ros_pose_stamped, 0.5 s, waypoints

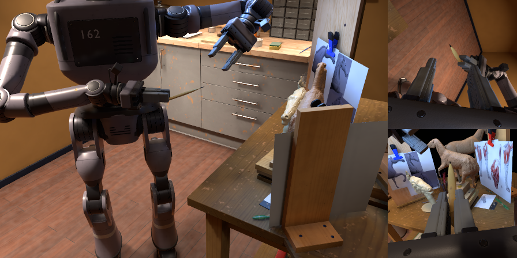R 380 162 1058, 31 95 -3, 95 -31 -8, 12. L 372 329 1150, 38 -70 -60, -12 -68 72, 48. Camera 1277 74 1413, -87 17 -46, 20 98 -2
right_pose: {position: {x: 0.3805, y: 0.1618, z: 1.0580}, orientation: {x: -0.596, y: -0.400, z: -0.546, w: 0.432}}
right_gripper: {position: 0.0119}
left_pose: {position: {x: 0.3719, y: 0.3294, z: 1.1498}, orientation: {x: 0.894, y: 0.023, z: 0.202, w: 0.398}}
left_gripper: {position: 0.0477}

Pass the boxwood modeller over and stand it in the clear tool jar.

right_pose: {position: {x: 0.3805, y: 0.1620, z: 1.0580}, orientation: {x: -0.596, y: -0.400, z: -0.546, w: 0.433}}
right_gripper: {position: 0.0001}
left_pose: {position: {x: 0.3930, y: 0.3113, z: 1.1206}, orientation: {x: 0.836, y: 0.038, z: 0.124, w: 0.534}}
